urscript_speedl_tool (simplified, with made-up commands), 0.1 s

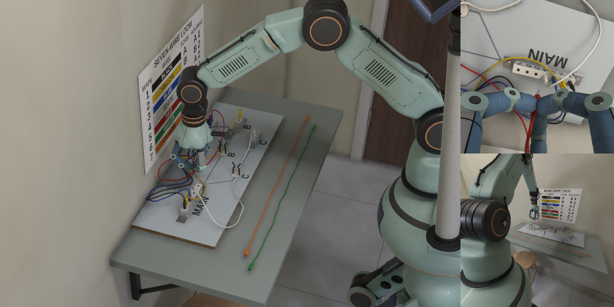R -74 1132 1409, 0 100 -1, -57 -1 -82, 2, tips 0 -9 133, 6 4 130, -9 7 133. Base. Camera 1254, 1 61 79, 100 -2 0

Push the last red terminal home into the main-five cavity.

speedl(in_tool([0.031, -0.015, 0.078, 0.02, 0.04, -0.14]), a=5)
rq_move(255)
set_thumb([0.000, 0.000, 0.000])
set_index([0.000, 0.000, 0.000])
set_middle([0.000, 0.000, 0.000])
set_base([0.000, 0.000, 0.00])
